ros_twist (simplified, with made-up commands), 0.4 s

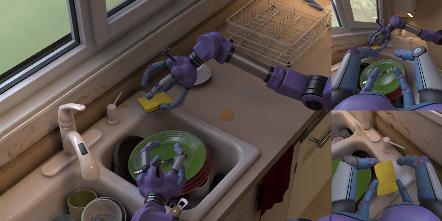R 838 -395 106, 70 32 -64, -13 -82 -55, 84, tips 0 -51 179, 52 0 179, 0 52 179, -51 0 179. L 736 -64 150, -1 -100 0, -71 0 70, 66, tips 0 43 179, 43 0 179, 0 -43 179, -42 0 179. Camera 502 1104 1362, 15 -74 -66, -98 -17 -3

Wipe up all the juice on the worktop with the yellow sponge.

right_twist: {linear: {x: 0.111, y: -0.013, z: -0.092}, angular: {x: -0.02, y: 0.02, z: -0.28}}
right_gripper: {position: 0.081}
right_thumb: {thumb_x: 0.000, thumb_y: 0.000, thumb_z: 0.000}
right_index: {index_x: 0.000, index_y: 0.000, index_z: 0.000}
right_middle: {middle_x: 0.000, middle_y: 0.000, middle_z: 0.000}
right_ring: {ring_x: -0.002, ring_y: 0.001, ring_z: 0.002}
left_twist: {linear: {x: 0.000, y: 0.000, z: 0.000}, angular: {x: 0.00, y: 0.00, z: 0.00}}
left_gripper: {position: 0.066}
left_thumb: {thumb_x: 0.000, thumb_y: 0.000, thumb_z: 0.000}
left_index: {index_x: 0.000, index_y: 0.000, index_z: 0.000}
left_middle: {middle_x: 0.000, middle_y: 0.000, middle_z: 0.000}
left_ring: {ring_x: 0.000, ring_y: 0.000, ring_z: 0.000}
